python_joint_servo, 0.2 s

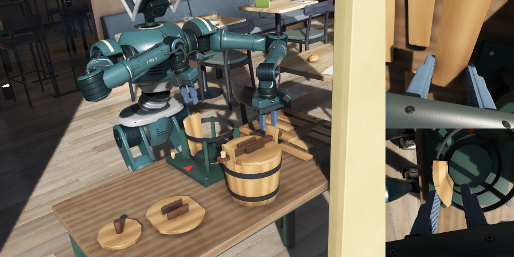R joints 94 33 -78 126 99 -88 -8, 320 -41 237, 1 21 -98, 98 21 6, 30. L joints 83 40 -90 95 84 -85 53, 486 170 104, 1 -2 -100, -5 -100 2, 39. Torso joints 352. Base. Camera 1504 -810 756, -77 49 -41, 58 81 -11
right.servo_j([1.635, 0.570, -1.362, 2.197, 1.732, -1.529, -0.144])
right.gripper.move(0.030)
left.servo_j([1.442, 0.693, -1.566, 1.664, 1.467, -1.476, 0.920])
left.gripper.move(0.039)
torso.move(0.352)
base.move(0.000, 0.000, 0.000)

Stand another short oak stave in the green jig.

right.servo_j([1.623, 0.575, -1.340, 2.095, 1.817, -1.421, 0.061])
left.servo_j([1.509, 0.808, -1.520, 1.811, 1.555, -1.471, 0.772])
left.gripper.move(0.000)
